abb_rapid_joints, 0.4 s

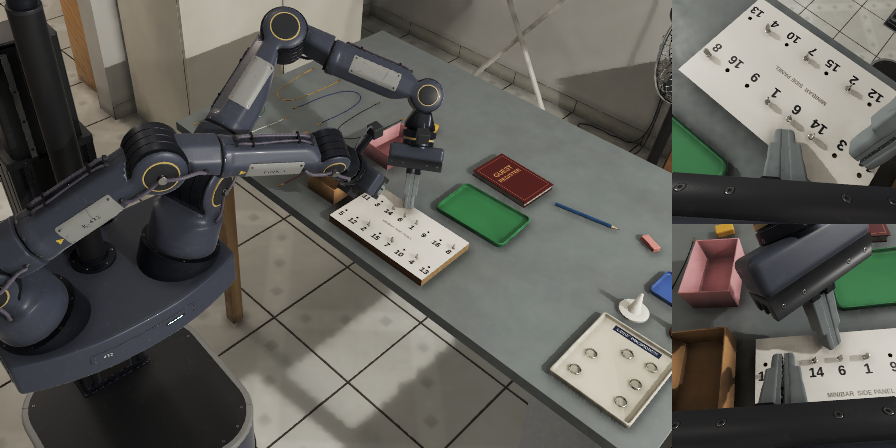R joints -73 81 -2 40 18 39 147, 231 525 841, -5 67 -74, 100 8 0, 1. L joints -66 -40 -105 82 -20 75 82, 285 569 813, 35 -42 -84, -77 -63 0, 0. Torso joints 365. Camera 989 -282 1744, -54 50 -68, 65 76 4
T_ROB_R: MoveAbsJ [-73.0,81.1,-2.2,40.4,18.1,39.3,146.6], vmax, fine, tool0;
T_ROB_R: g_MoveTo 0.7;
T_ROB_L: MoveAbsJ [-66.0,-40.3,-105.2,82.1,-20.0,75.5,81.8], vmax, fine, tool0;
T_ROB_L: g_MoveTo 0.0;
Set_torso [364.7];

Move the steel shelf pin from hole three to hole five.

T_ROB_R: MoveAbsJ [-72.1,69.2,0.5,64.2,19.6,27.9,142.0], vmax, fine, tool0;
T_ROB_R: g_MoveTo 0.0;
T_ROB_L: MoveAbsJ [-66.3,-40.6,-105.7,82.4,-20.5,74.9,81.9], vmax, fine, tool0;
